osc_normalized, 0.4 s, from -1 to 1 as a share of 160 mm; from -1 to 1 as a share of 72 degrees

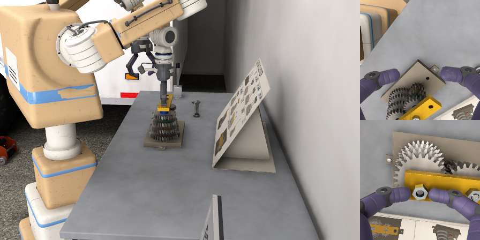R 332 -128 137, 0 0 -100, 52 86 0, 21, tips 0 -19 130, 0 18 131. L 363 95 180, 0 -1 -100, 99 17 -1, 48, tips 0 33 130, 0 -32 130. Base. Camera -274 -1220 562, 49 79 -36, 85 -52 1

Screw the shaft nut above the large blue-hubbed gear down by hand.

[0.001, -0.002, -0.002, -0.004, 0.002, 0.694, 0.65, 0.000, 0.000, 0.000, 0.000, 0.009, 0.000, 0.000, 0.000, 0.000, 0.000, 0.000, 0.000, 0.24, 0.000, 0.000, 0.000, 0.000, 0.000, 0.000, 0.000, 0.000, 0.000]
